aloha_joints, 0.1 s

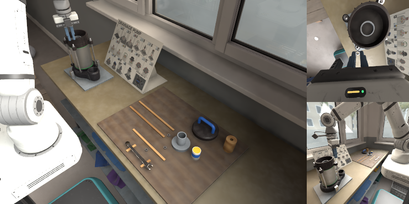R joints -49 31 90 0 59 -26, 436 435 279, 0 1 -100, 97 -26 0, 12. Torso joints 563. Base. Camera 45 -650 809, 49 55 -68, 74 -67 -1
[-0.858, 0.533, 1.572, 0.002, 1.031, -0.451, 0.11, 0.563, 0.000, 0.000, 0.000]

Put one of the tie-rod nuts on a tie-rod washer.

[-0.858, 0.537, 1.575, 0.002, 1.024, -0.451, 0.08, 0.563, 0.000, 0.000, 0.000]
